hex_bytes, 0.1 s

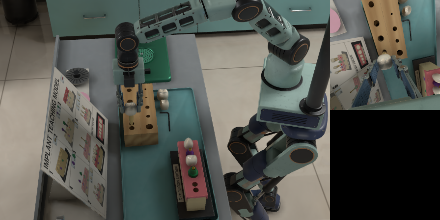R -116 1156 1169, -1 100 0, 99 1 10, 40. Camera 1318, 0 71 71, 100 0 0

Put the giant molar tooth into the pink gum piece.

7D68236FE7F87EF772C5F
